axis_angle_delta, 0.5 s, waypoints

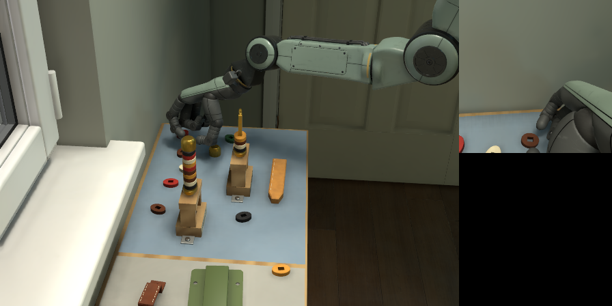R 657 62 33, 7 39 -92, 98 -18 0, 18, tips 22 30 128, 23 82 130, 8 52 89, -13 49 79. Camera 33 1152 813, 37 -76 -54, -90 -43 0

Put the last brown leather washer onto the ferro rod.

position: 1.8 0.7 -2.5; rotation: -0.02 0.00 -1.00 0.5; gripper: 1.5; thumb: 0.0 0.2 0.0; index: 0.0 -0.3 0.0; middle: 0.0 0.1 0.0; ring: 0.0 0.0 0.0
